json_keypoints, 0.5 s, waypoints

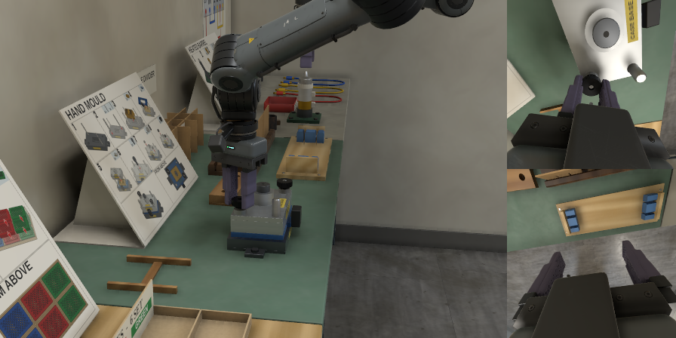R 250 -199 283, 0 0 -100, 0 -100 0, 94. L 338 330 97, 0 0 -100, -89 46 0, 29. Base. Camera 148 1473 536, 13 -94 -31, -99 -14 1
{"right": {"points": [249.9, -198.9, 403.4, 250.0, -141.8, 283.4, 250.0, -255.8, 283.3]}, "left": {"points": [338.2, 330.0, 217.2, 316.1, 340.9, 97.2, 359.6, 318.4, 97.1]}, "base": [0.0, 0.0, 0.000]}

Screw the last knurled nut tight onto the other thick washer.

{"right": {"points": [249.8, -199.3, 403.5, 249.8, -142.3, 283.5, 249.8, -256.3, 283.5]}, "left": {"points": [338.7, 327.1, 217.0, 340.0, 357.5, 97.0, 334.7, 296.7, 97.1]}, "base": [-0.1, 0.2, 0.000]}
